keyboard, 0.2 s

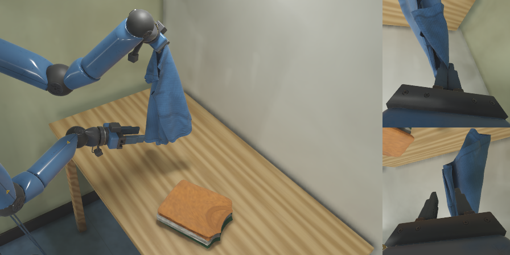R -135 956 1103, 87 26 42, -44 2 90, 41. L -65 627 1181, 20 65 74, -72 -42 56, 6. Base. Camera 2016, 4 64 77, 100 -6 0

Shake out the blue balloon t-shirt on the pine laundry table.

R> a9 f18 s5 k2 q4 j3 L> x1
